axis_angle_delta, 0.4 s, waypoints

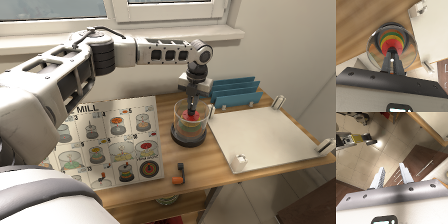R 349 -250 1137, 0 0 -100, 100 0 0, 41. L 542 225 958, -1 0 -100, 12 -99 0, 9. Base. Head 34 43. Camera 108 46 1356, 61 41 -68, 56 -83 0

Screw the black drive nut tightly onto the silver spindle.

right position: 0.1 0.0 0.0
left position: -0.1 0.1 -0.4; rotation: 0.00 0.00 -1.00 29.4; gripper: 0.0
head: -0.1 0.0
